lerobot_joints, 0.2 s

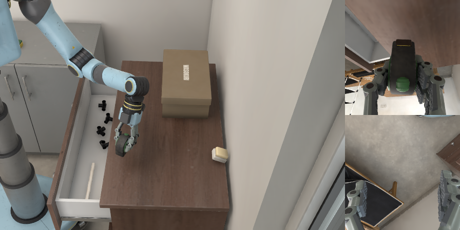R joints -49 147 116 113 -23 39, 380 -367 1099, 0 0 -100, 0 100 0, 104. L joints 26 15 82 41 -98 -66, 539 246 1038, 15 -45 -88, 94 34 -1, 32. Torso joints 650. Camera 1317 -320 2174, -48 51 -71, 70 72 3
{"right_j1.pos": -49.4, "right_j2.pos": 146.8, "right_j3.pos": 116.4, "right_j4.pos": 112.7, "right_j5.pos": -22.6, "right_j6.pos": 39.1, "right_grip.pos": 100, "left_j1.pos": 26.1, "left_j2.pos": 14.9, "left_j3.pos": 82.1, "left_j4.pos": 41.4, "left_j5.pos": -98.4, "left_j6.pos": -65.9, "left_grip.pos": 31, "t1.pos": 650.4}

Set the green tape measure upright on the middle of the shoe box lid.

{"right_j1.pos": -49.4, "right_j2.pos": 146.8, "right_j3.pos": 116.6, "right_j4.pos": 112.5, "right_j5.pos": -22.6, "right_j6.pos": 39.4, "right_grip.pos": 100, "left_j1.pos": 26.0, "left_j2.pos": 17.4, "left_j3.pos": 83.9, "left_j4.pos": 43.9, "left_j5.pos": -99.5, "left_j6.pos": -64.3, "left_grip.pos": 0, "t1.pos": 650.5}
